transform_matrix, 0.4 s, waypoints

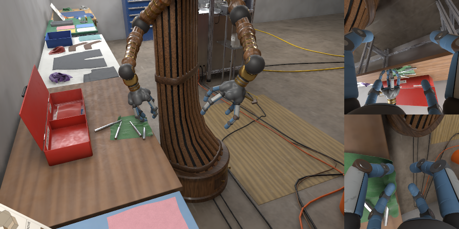R -55 -495 877, 23 20 -95, 97 -8 22, 53, tips 0 -36 178, 38 0 179, 0 36 179, -35 -1 178. L 331 -480 983, -50 -14 -86, 78 -51 -36, 160, tips 0 89 179, 90 0 179, 0 -90 179, -90 0 179. Base. Camera 654 -1505 1599, -42 75 -51, 88 47 -3
right matrix: 0.034 0.972 0.231 -0.055 0.975 -0.082 0.205 -0.495 0.218 0.218 -0.951 0.877; gripper: 0.053; thumb: 0.000 -0.036 0.178; index: 0.038 0.000 0.179; middle: 0.000 0.036 0.179; ring: -0.035 -0.001 0.178
left matrix: 0.385 0.779 -0.495 0.331 0.848 -0.510 -0.143 -0.480 -0.364 -0.365 -0.857 0.983; gripper: 0.160; thumb: 0.000 0.089 0.179; index: 0.090 0.000 0.179; middle: 0.000 -0.090 0.179; ring: -0.090 0.000 0.179
base: 0.000 0.000 0.000

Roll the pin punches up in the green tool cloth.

right matrix: 0.019 0.984 0.175 -0.053 0.986 -0.047 0.162 -0.496 0.168 0.170 -0.971 0.904; gripper: 0.056; thumb: 0.000 -0.038 0.179; index: 0.039 0.000 0.179; middle: 0.000 0.038 0.179; ring: -0.038 0.000 0.179
left matrix: 0.384 0.779 -0.496 0.331 0.848 -0.510 -0.143 -0.480 -0.364 -0.365 -0.857 0.983; gripper: 0.159; thumb: 0.000 0.090 0.179; index: 0.090 0.000 0.178; middle: 0.000 -0.089 0.178; ring: -0.090 0.000 0.178
